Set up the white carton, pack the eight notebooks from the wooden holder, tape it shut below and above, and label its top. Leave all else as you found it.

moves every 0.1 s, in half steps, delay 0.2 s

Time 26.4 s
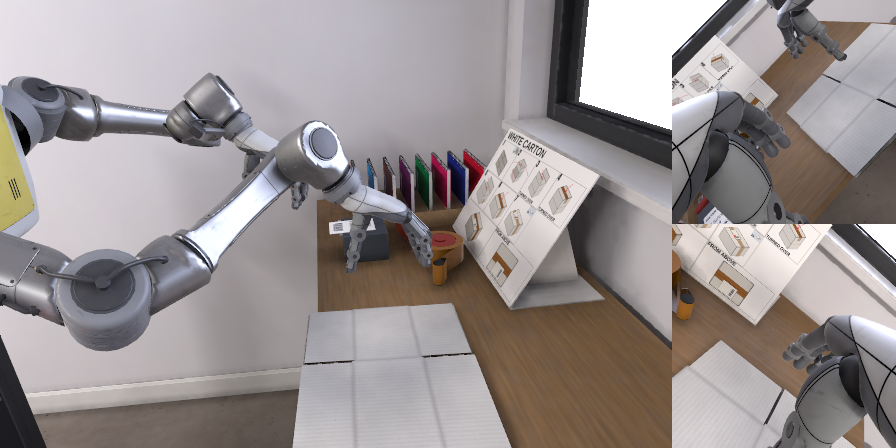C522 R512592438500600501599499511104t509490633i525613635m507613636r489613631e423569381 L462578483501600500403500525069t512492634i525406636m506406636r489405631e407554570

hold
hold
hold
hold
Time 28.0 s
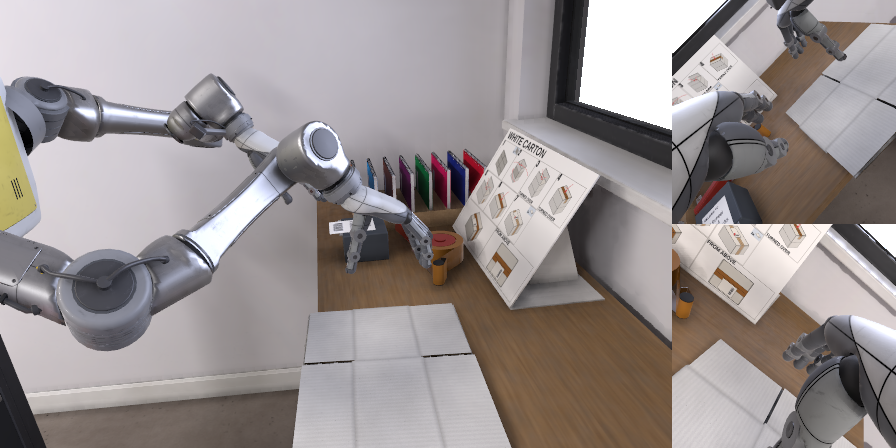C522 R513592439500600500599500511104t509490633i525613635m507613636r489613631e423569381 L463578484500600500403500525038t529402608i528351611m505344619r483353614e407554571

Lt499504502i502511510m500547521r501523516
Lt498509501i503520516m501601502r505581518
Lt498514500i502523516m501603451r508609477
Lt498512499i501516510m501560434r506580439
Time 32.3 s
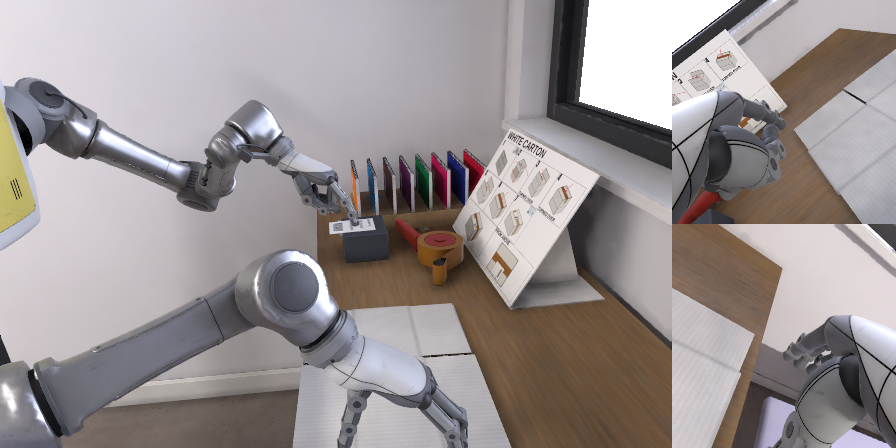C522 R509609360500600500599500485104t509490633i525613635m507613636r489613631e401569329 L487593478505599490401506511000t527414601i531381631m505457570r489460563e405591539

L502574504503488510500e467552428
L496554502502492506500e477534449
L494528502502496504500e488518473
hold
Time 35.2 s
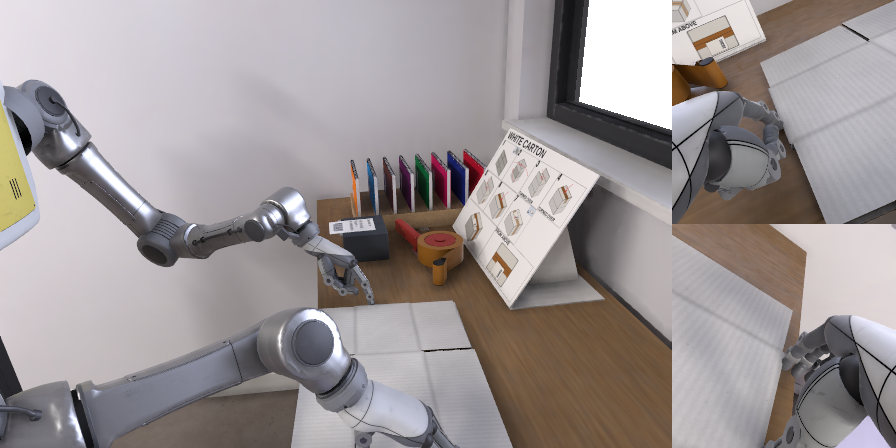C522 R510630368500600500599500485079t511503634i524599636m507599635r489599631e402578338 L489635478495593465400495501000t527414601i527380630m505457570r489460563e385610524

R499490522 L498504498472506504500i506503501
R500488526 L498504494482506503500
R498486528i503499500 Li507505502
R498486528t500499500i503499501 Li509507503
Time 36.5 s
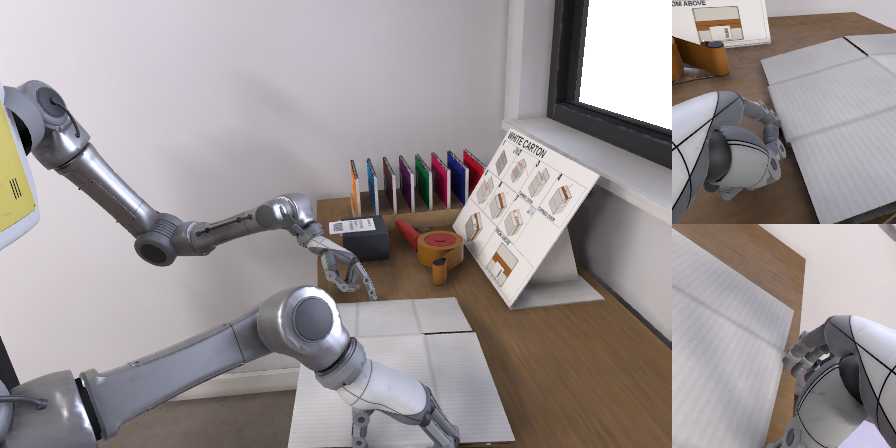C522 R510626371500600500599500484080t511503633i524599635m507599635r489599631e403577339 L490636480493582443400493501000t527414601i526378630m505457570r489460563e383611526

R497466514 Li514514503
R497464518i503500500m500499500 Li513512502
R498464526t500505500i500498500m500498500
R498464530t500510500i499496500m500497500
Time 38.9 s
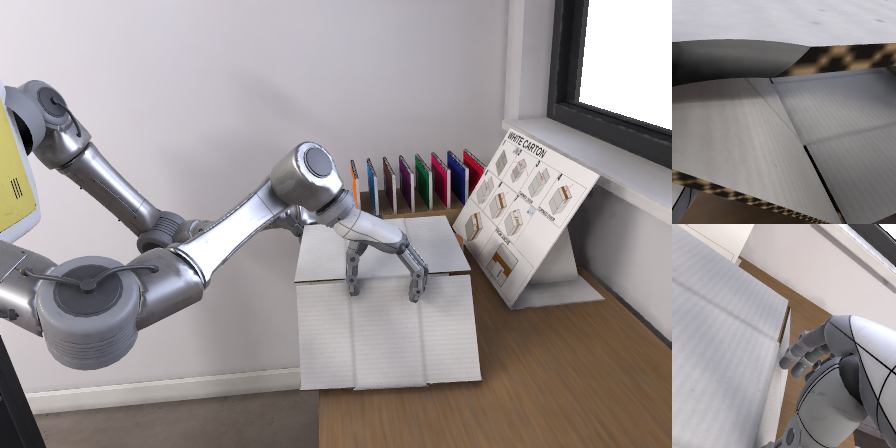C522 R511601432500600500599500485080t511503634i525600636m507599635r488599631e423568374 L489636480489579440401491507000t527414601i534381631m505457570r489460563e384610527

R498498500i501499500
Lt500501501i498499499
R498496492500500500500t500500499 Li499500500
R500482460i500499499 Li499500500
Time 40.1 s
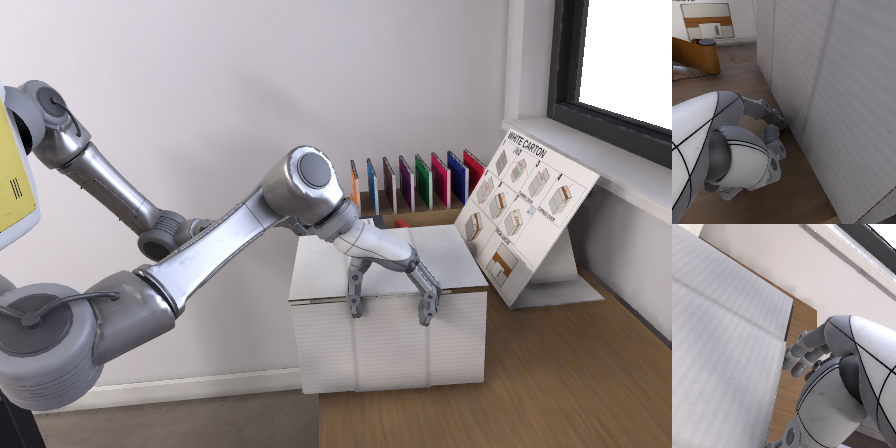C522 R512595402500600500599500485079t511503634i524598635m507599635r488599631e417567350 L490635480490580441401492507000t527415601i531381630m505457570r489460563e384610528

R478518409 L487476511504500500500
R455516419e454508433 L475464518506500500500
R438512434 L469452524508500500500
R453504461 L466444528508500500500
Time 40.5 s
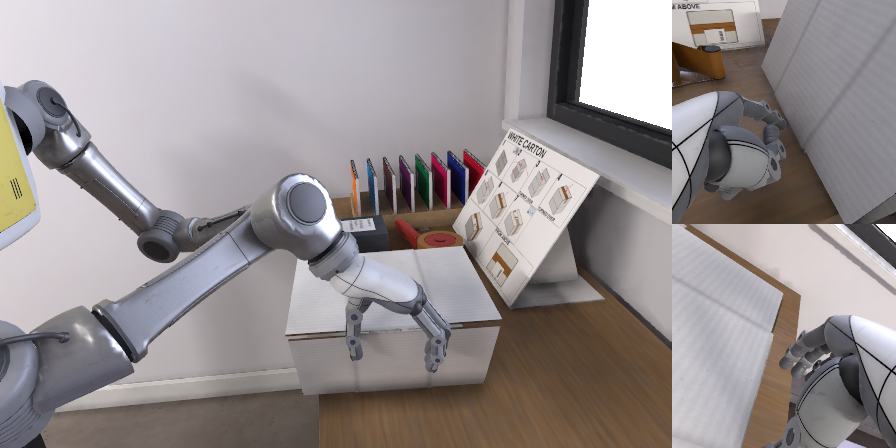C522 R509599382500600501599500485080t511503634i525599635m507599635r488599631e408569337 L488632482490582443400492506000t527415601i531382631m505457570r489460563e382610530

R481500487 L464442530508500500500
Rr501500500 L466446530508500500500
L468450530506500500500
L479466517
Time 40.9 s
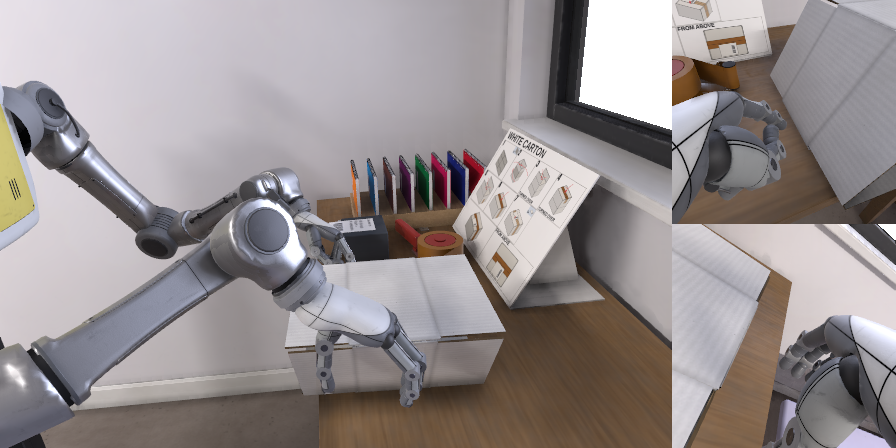C522 R501601375500600500599500485080t511503634i525599635m507599635r488599631e403570331 L480619489492586449400493504000t527415601i531382631m505457570r489460563e380610536

hold
hold
hold
hold
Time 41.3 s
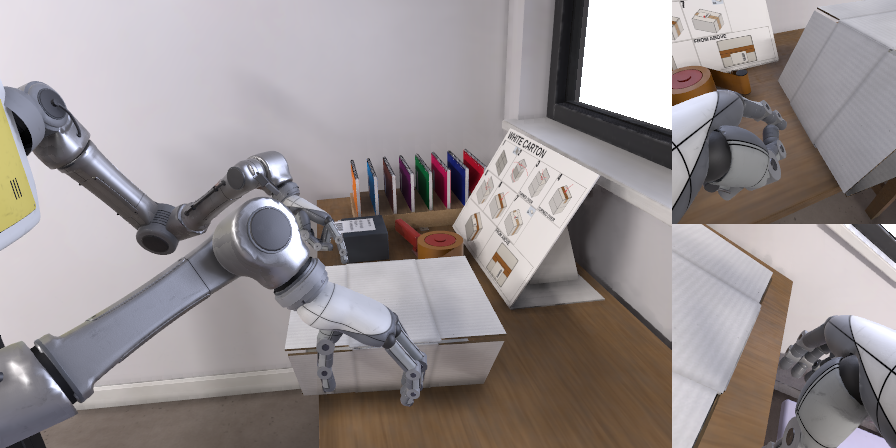C522 R501600375500600500599500485080t511503634i525599635m507599635r489599631e403570331 L477615491492586450400493504000t527415601i531382631m505457570r489460563e379609538

hold
L496498500502500500500t499502503
Lt496515516i498501501m500504509r500502506
L498498500t489549533i496503502m500491540r500504526
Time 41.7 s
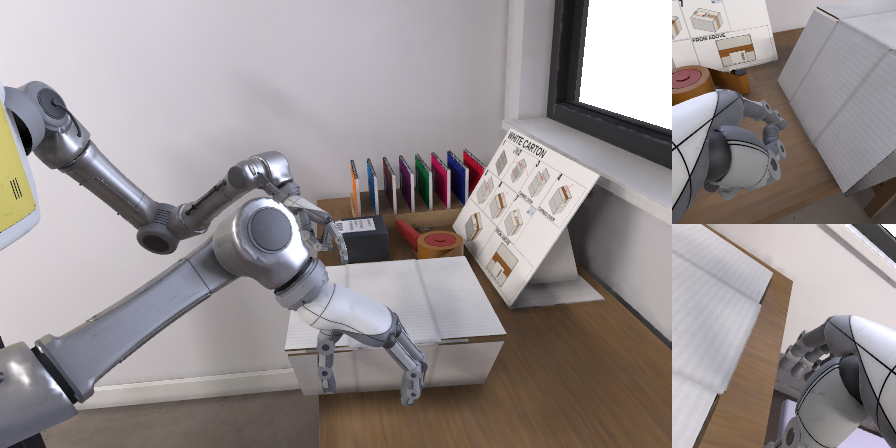C522 R501600375500600500599500485080t511503634i525599635m507599635r489599631e403570331 L477615491492586450400493504000t527415602i531382631m505457570r489460563e379609538

Lt485578530i495505503m501455561r499472561
Lt487571515i496505503m501431552r499432560
Lt492550499m501442523r500433536
Lm501471503r501460506
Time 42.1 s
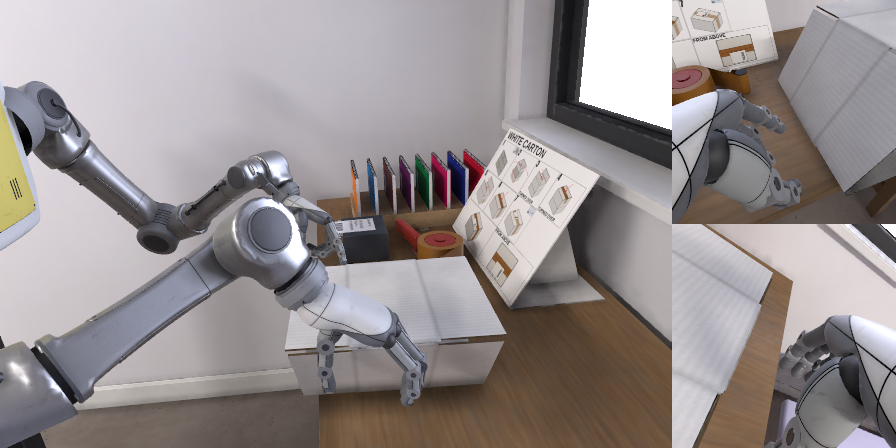C522 R501601375500600500599500485080t511503634i525599635m507599635r489599631e403570331 L477615491492586451400493504069t512487637i526386634m506418632r488434626e379609538

Lm500490499r500482498
hold
R482498497496492494500t501505500i500495500m500496500r500497500 L492496497506508494500t501495500i500501500m500504500r500503499
R455498493489482485500t501508500i500491500m500493500r500493500 L479492487519520483500t501492501i500505500m500509500r500510500
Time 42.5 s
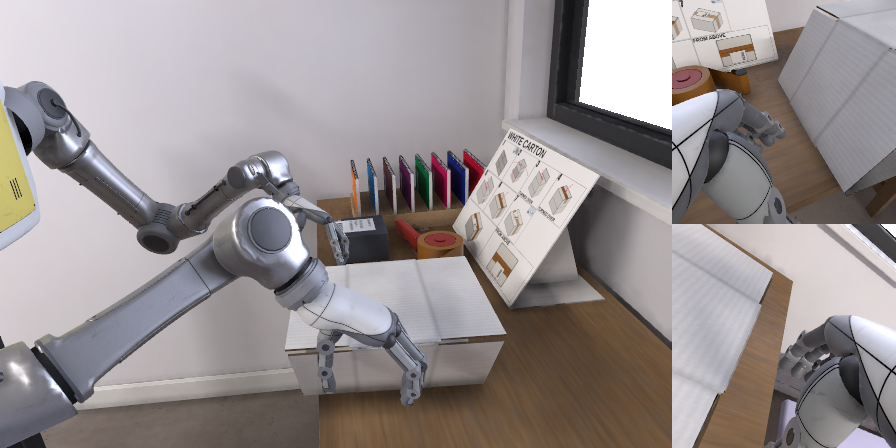C522 R501601375500600500599500485080t511503634i525599635m507599635r489599631e403570331 L477615491492586451400493504104t509510633i525390636m506388635r488388632e379609538

R433498490485474479500t502510500i500489500m500490500r500490500 L467490480530528474500t502490500i500507499m500511500r500511500
R425498489483470477500t502511500i500489500m500490500r500490500 L463488480534532472500t502490500i500505498m500511500r500509500
R425500489482470475500t502510500i500495500m500494500r500490500 L465490480532532472500t502490500i500503498m500511500r500510500
R429504490483470477500t501503500i500495500m500495500r500495500 L467492480532532474500t502490500i500504499m500511500r500511500
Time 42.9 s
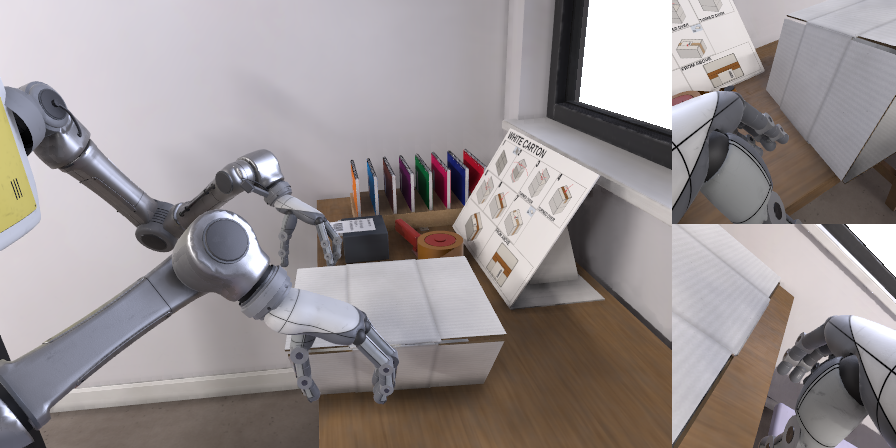C522 R489600372517598490599484505054t513515634i525585635m506587635r489588631e391572321 L471614488501596472404508525079t511496634i524400636m506402635r489402631e377608542

R429504492483470477500t500502500m500496500r500496500 L467494480532534474500t502489500i500507500m500511500r500511500
R429504490485470477500t500503500m500499500 L467494480532534472500t502489500i500510500m500511500r500506500
R432506496485470477500t501515498i500492499m500496499e419498459 L469496480532532472500t501496500i500510500m500505500r500505500
R436510504483470477500t500501500i500499500m500499500e428500468 L471496478532532474500t500498500i500511500m500504500r500504500
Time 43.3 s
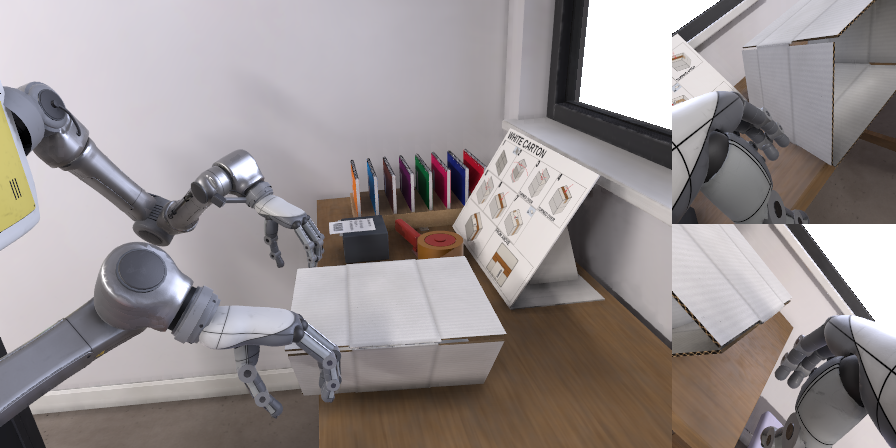C522 R477600370534593484592471526047t513519634i525582635m506583635r489583631e373574311 L466613485514599491414517548058t513485634i524407635m506415635r489414631e374607548

R443516512483470477500t500505500i500497500m500497500 L477500477532532474500t500498500i500505500
R449518517483470477500t499493501i500504501m500501501 L481502477532532472500t500497500i500505500
R455522523482470475500 L483502477532532472500t500493500i500503500m500503500
R460524529482470475500m500501500 L485504477532532474500t500500501i500501500m501500500
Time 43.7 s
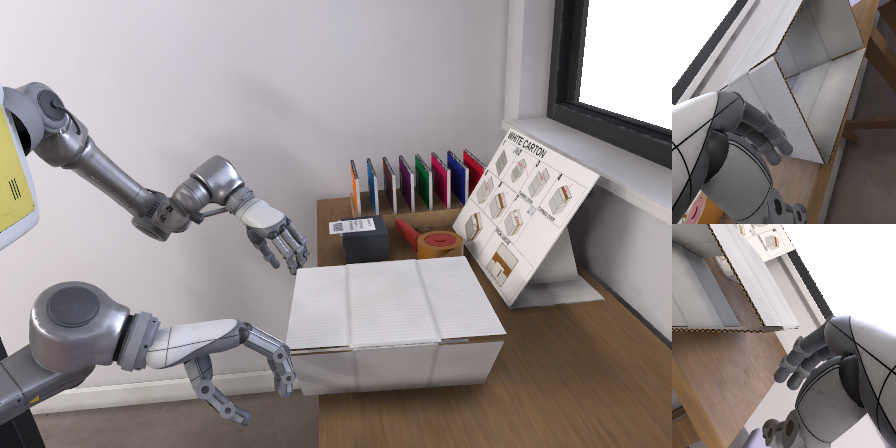C522 R465603372553583482578461549039t514525634i525579635m506581635r489582631e358576306 L462613481534594509431518570048t513481634i524416635m506418635r489417632e373605551

R464528536482470475500 L488506475532532474500t500501500i501500500m500499500
R469532542483470477500 L494508472532532472500t500502500
R475534544483470477500 L498508472532532472500
R479532543484470475500 L500510472532534474500
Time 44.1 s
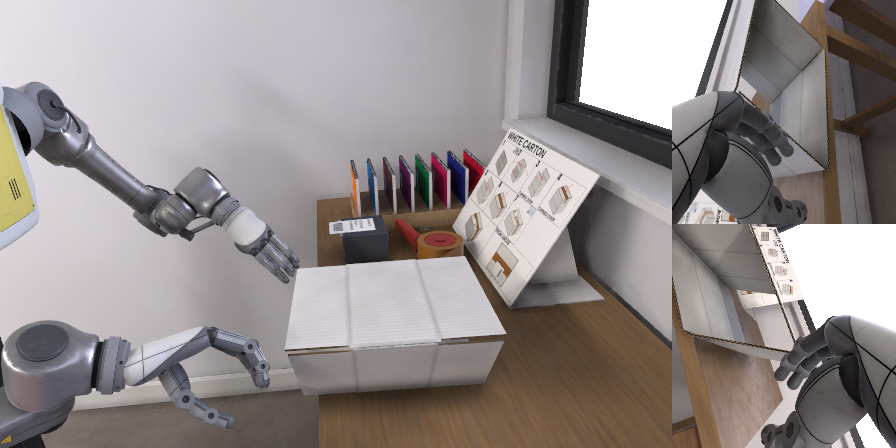C522 R459608380570570485558456569046t514520634i525582636m506582635r489582631e347583308 L461613476556581520453511588046t513480634i525418635m506418635r489418632e374603554

R485530545484470475500 L504512472532534474500
R491530547483470477500 L506512472532532472500i499500500
R501528546483470477500 L506514472532532472500
R513524543484470475500 L508514471532532472500
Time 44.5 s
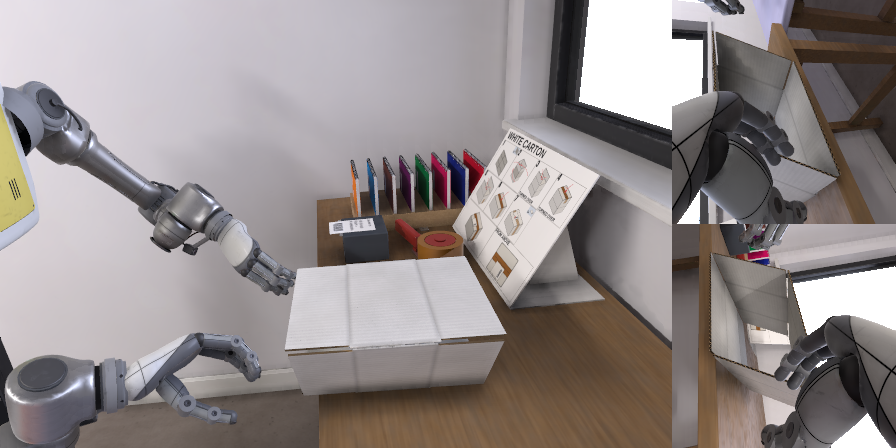C522 R456614389583555494533458585046t514520634i525582636m506582635r489582631e340593316 L463615469575562522476495597046t513480634i525418635m506418635r489418632e378600555

R527516542484470475500 L508514473532532474500
R545510541483470477500 L508514475532532474500
R544504531487478483500 L507510482525526478500
R523500517493488490500 L503506490511514489500
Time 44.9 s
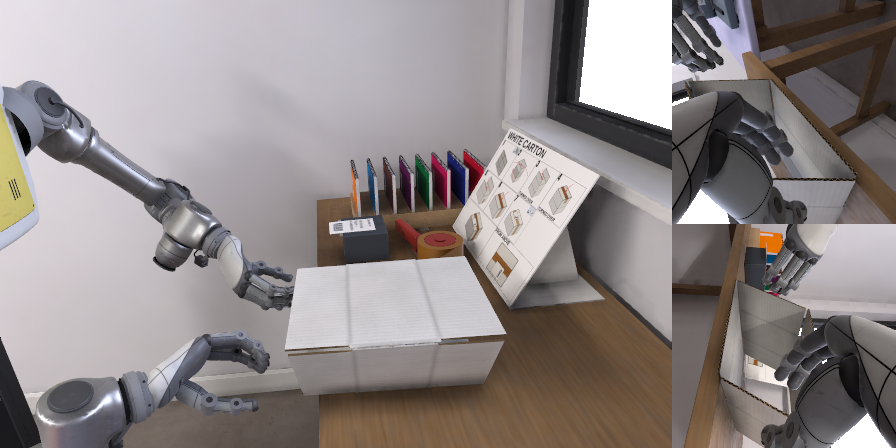C522 R462617399592539507507466594046t514520634i525582636m506582635r489582631e342603327 L465617463590540515495474596046t513480634i524418635m506418635r489418632e383597556

hold
hold
hold
R526500500 L524498503
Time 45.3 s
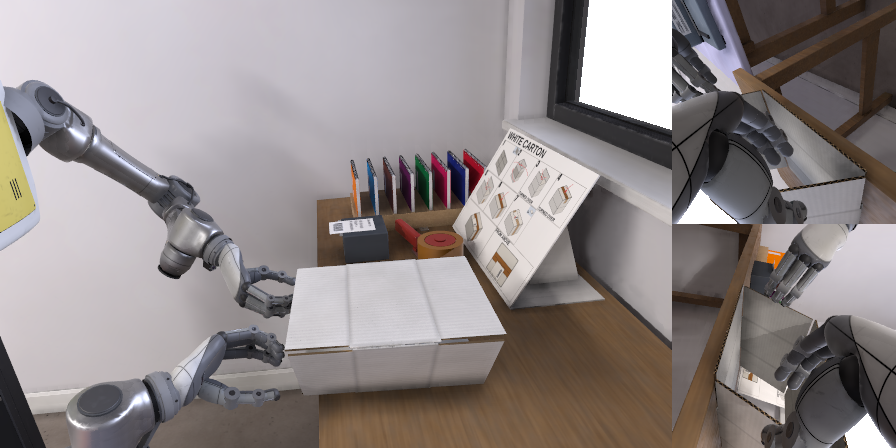C522 R465617401593535511501469595046t514520634i525582636m506582635r489582631e345604329 L466618461593535511500469595046t513480634i524418635m506418635r489418632e384596556

R552500501 L550500503
R562500502 L562500502
R560498502 L560498502
R558496500 L558494502
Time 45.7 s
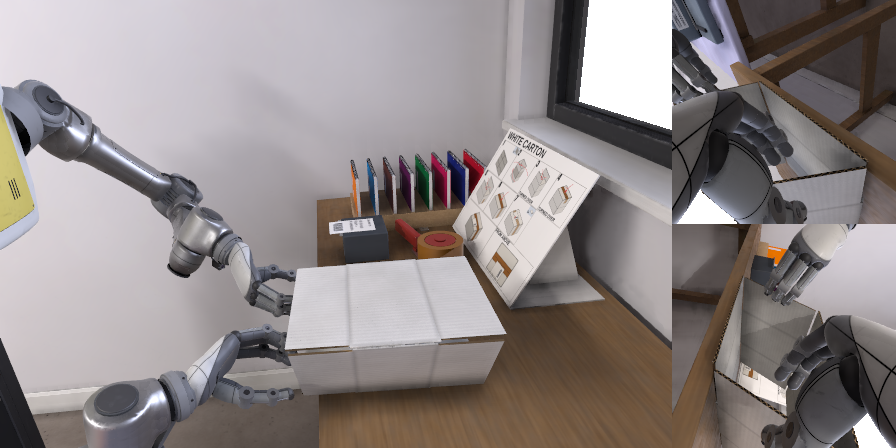C522 R474618401593535511501469595046t514520634i525582636m506582635r489582631e353604331 L474619462593535512500469595046t513480634i524418635m506418635r489418632e389594555

R554496501 L552496501
R532498500 L532496500
R510498501 L512496501
L498498502
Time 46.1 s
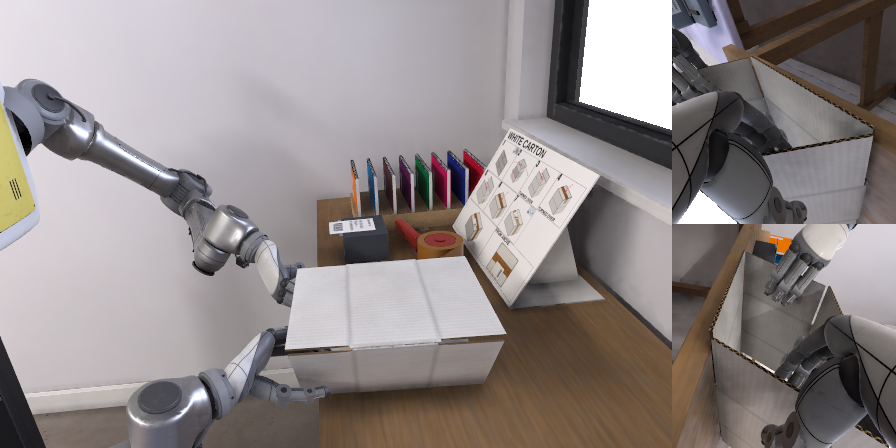C522 R485618401593535511501469595046t514520634i525582636m506582635r489582631e362604334 L485618462593535512500469595046t513480634i524418635m506418635r489418632e395591552

R496496500
hold
hold
R500500500
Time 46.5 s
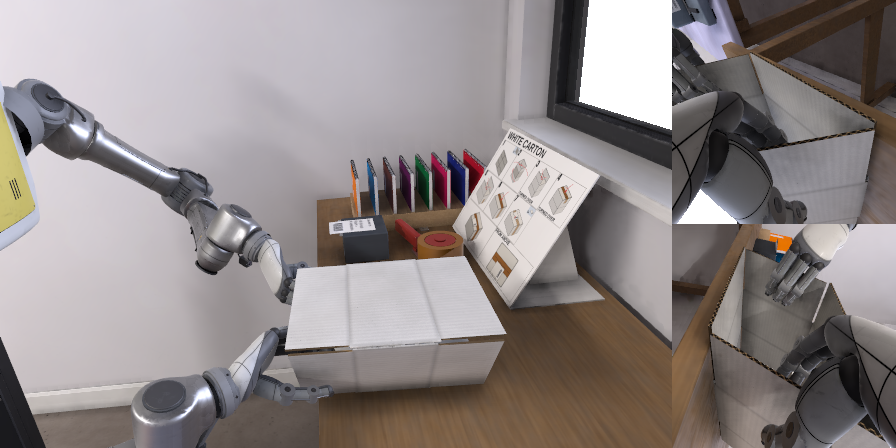C522 R485618401593535511501469595046t514520634i525582636m506582635r489582631e362604334 L485618462593535511500469595046t513480634i524418635m506418635r489418632e395591553

hold
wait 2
Rt501503500i500496500m500497500r500496500 Lt501496500i500503500m500504500r500504500
Rt501505500i500495500m500495500r500495500 Lt501495500i500505500m500505500r500505500
Ri500494500m500495500r500495500 Lt501495500m500505500r500505500
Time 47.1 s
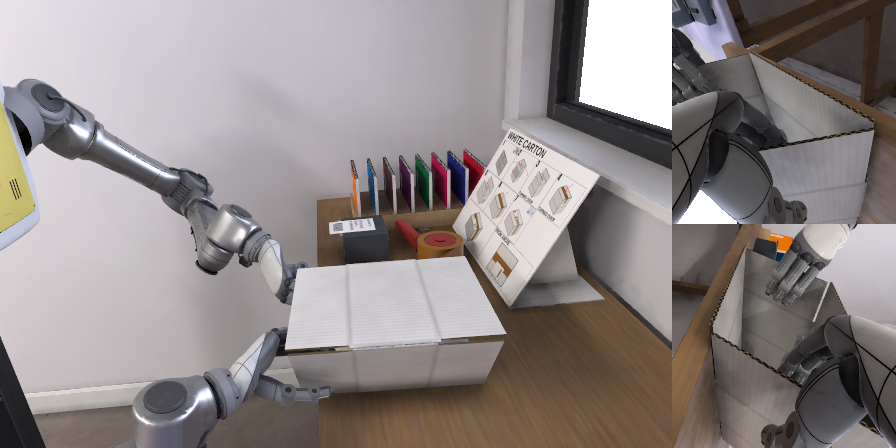C522 R485618401593535511501469595046t514520634i525582636m506582635r489582631e362604334 L485618462593535511500469595046t513480634i524418635m506418635r489418632e395591553

Rt501504500i500494500m500495500r500495500 Lt501496500i500505500m500505500r500505500
Rt500503500i500494500m500495500r499495500 Lt501496500i500505500m500505500r500505500
Rt500503500i500494500m500495500r499495500 Lt501496500i500505500m500505500r500505500
Rt500503500i500494500m500495500r500495500 Lt501496500i500505500m500505500r500505500
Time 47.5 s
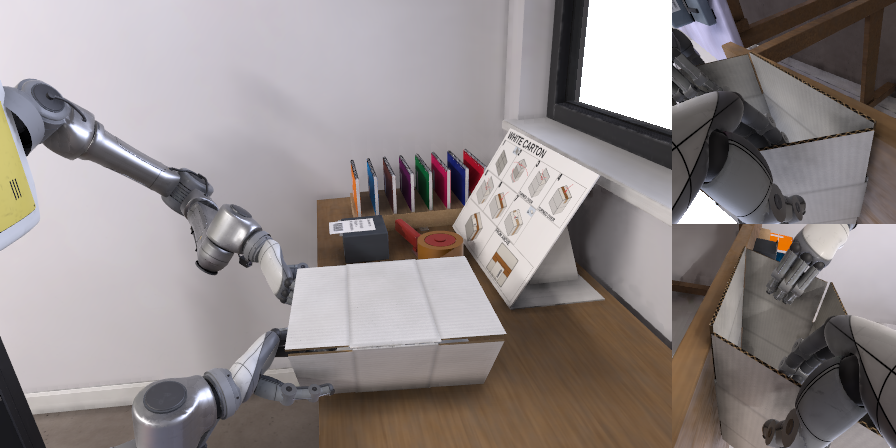C522 R485618401593535511501469595033t514525634i525574636m506575635r489575631e362604334 L485618462593535511500469595033t514474634i524424635m506425635r489425632e395591553

Rt501503500i500494500m500495500r500495500 Lt501496500i500505500m500505500r500505500
Rt501504500i500494500m500495500r500495500 Lt501496500i500505500m500505500r500506500
Ri500494500m500495500r500495500 Lt501496500i500505500m500505500r500506500
Rt501504501i500494500m500495500r500495500 Lt501496500i500505500m500505500r500501500
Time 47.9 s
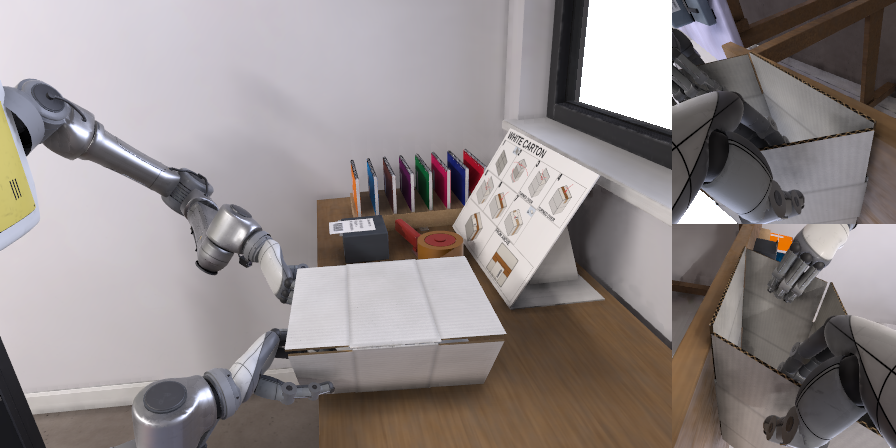C522 R485618401593535511501469595021t515529634i525565636m506568635r488568631e362604334 L485618462593535511500469595021t515469634i524432635m506432635r489432632e395591553

Rt501504501i500494500m500495500r500495500 Lt501496500i500505500m500505500
Rt501505500i500493499m500495500r500494500 Lt501496500i500505500m500505500
Rt501506500i500499499m500495500r500494500 Lt501496500i500505500m500505500
Rt501506500m500495500r500494500 Lt501496500i500505500m500500499
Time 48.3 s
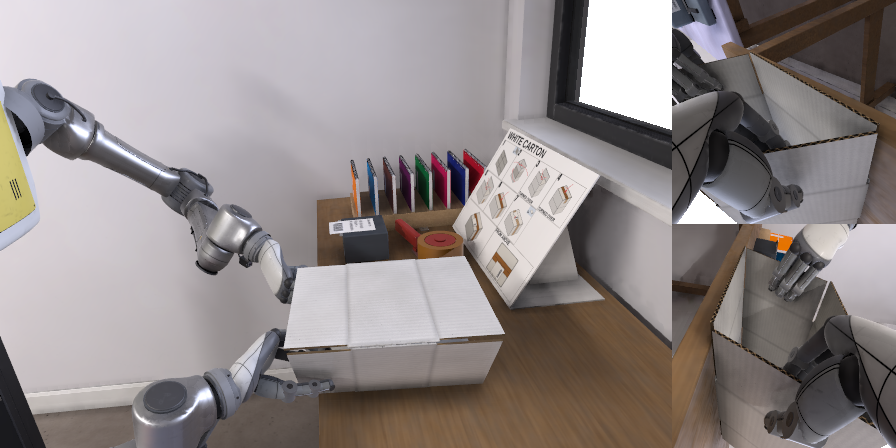C522 R485618401593535511501469595011t516534635i525560636m506562635r488562632e362604334 L485618462593535511500469595011t516465634i524437636m506437636r489433632e395591553

Rt501505500m500495500 Lt501496500i500506500
Rt501506500 Lt501496500
R498498500t501505498i500497499m500499499r500498500 Lt501496500
Rt501515494i498491497m500496497r500498500 Lt500496499i499505498m500501500r500502499
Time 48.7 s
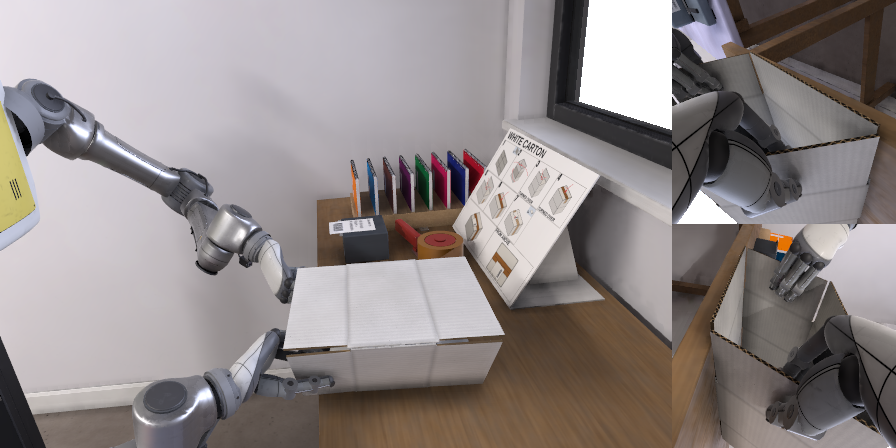C522 R485618401593536511501469595002t517540635i525560635m506556636r489555632e362604334 L485618462593535511500469595003t517460634i525443636m506438635r489433632e395591553

Rt503524489i497486494m499493495 Lt501485494i498510495m500504498r500503499
Rt503526488i497484493m499492496 Lt503476489i497515493m500507497r500504499
Rt502525489 Lt503474488i496516493m500507497
Rt502525489 Lt502475489i496516493r500503499
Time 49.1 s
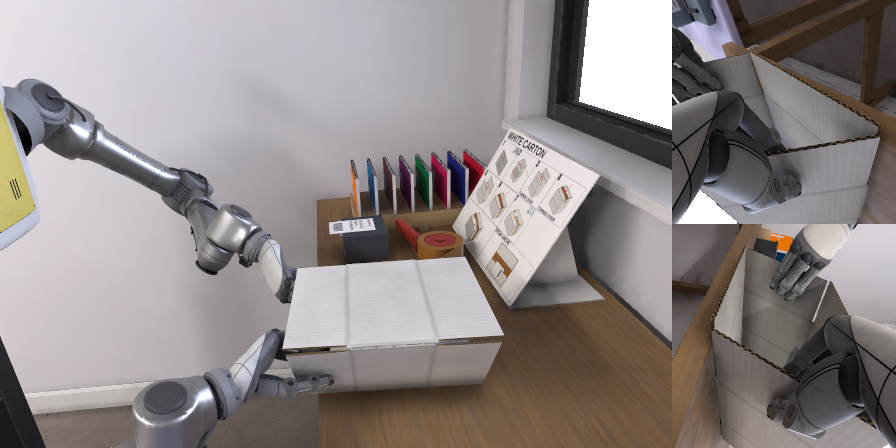C522 R485618401593536511501469595000t517543634i524559635m506556635r489554632e362604334 L485618462593535511500469595000t517458634i525445635m506439634r489435631e395591553

Rt502525489 Lt502476489i498518492
Rt502525489 Lt502475489i500518492r500503499
Rt502525489 Lt502475489
Rt502524489 Lt502475489
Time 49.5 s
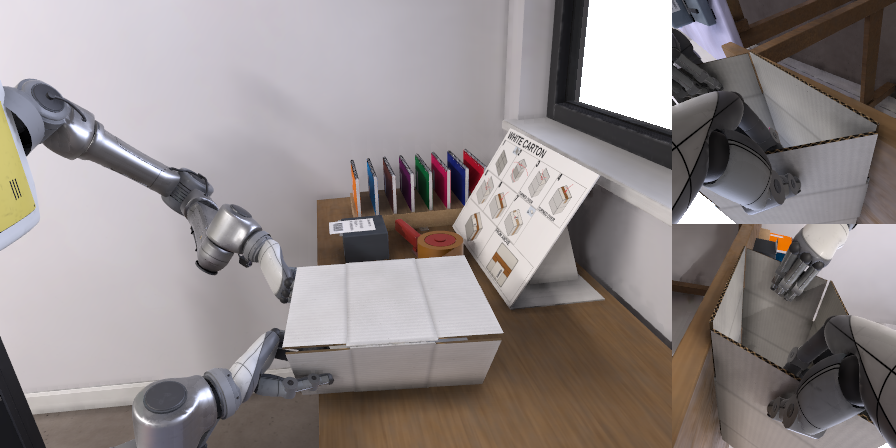C522 R485618401593535511501469595000t517543634i525559635m506556635r489554632e362604334 L485618462593535511500469595000t517457634i520444636m506440634r489436631e395591553

R498484500496500502500t502524489r500499499 L500484500496500500500t502475489i496516493
R500456500490500503500t501524489 L500458500490500503500t502475489
R504430502487500509500t501524489r500495498 L506432498487500509500t502475489
R506418502487500521500t501524490r500495498 L510418495485500521500t502475489i500519492
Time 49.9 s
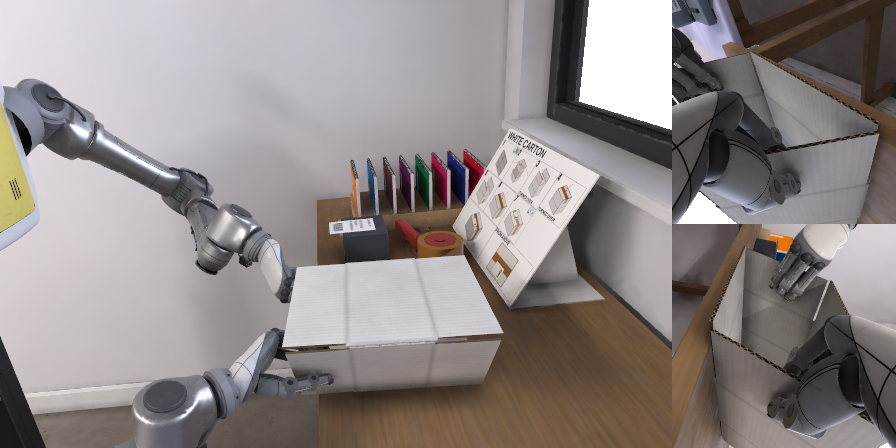C522 R485616401592537510501470596000t517543634i525559635m506556635r488554632e365599329 L486616462593536511500471596000t517457634i522444636m507440634r489436631e396590554

R510416497488500531500t501524490 L514416495486500531500t501475488i501519491
R513420491486498535500t501525489 L516418495486500535500t501475489i500518492
R513422489486498537500t501525489r501497499 L518420495486500535500t501475489i497516493
R513424491486498537500t501525489 L518422495486498535500t501475489i498517492
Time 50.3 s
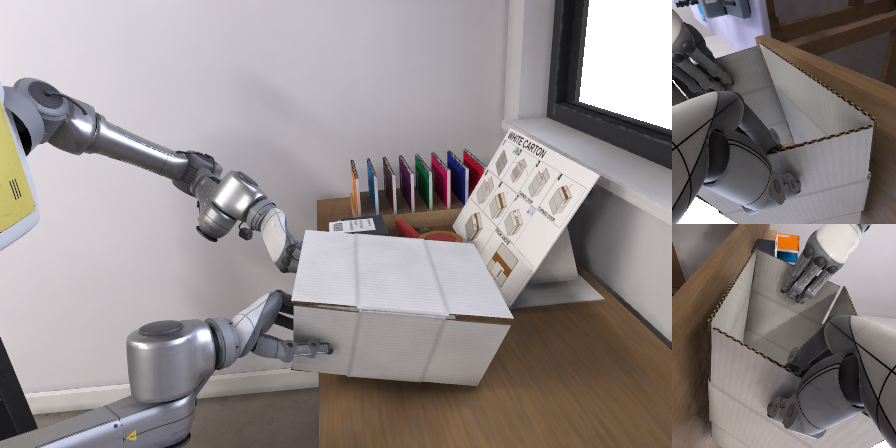C522 R487601401586551506505480598000t517543634i525558635m506556635r488553631e389556310 L488601461585551507504481598000t517457634i524445636m507441634r489437630e408573558

R513424491486496537500t501525489 L518424495486498535500t501475489i500518492
R513428491486494537500t501525489 L518428493488496537500t501475489i497516493
R513430489488494537500t501524489r500498499 L515430491488494537500t501475489i495514494
R509434489488494539500t500525489 L511434491488494537500t501475488
